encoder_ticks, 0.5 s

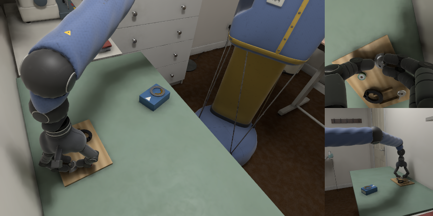R joints 93 24 -111 43 -77 16 167, 1024 -379 820, 0 0 -100, 54 -84 0, 17, tips 0 -21 159, 15 19 160, -15 19 160. Torso joints 641. Camera 1200 -42 1433, -64 -27 -72, -48 87 10
3103,2324,781,2536,1167,2229,3948,17,0,-21,159,15,19,160,-15,19,160,641

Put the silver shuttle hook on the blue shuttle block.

3103,2323,781,2534,1167,2229,3948,2,0,-13,159,15,10,161,-15,10,161,641
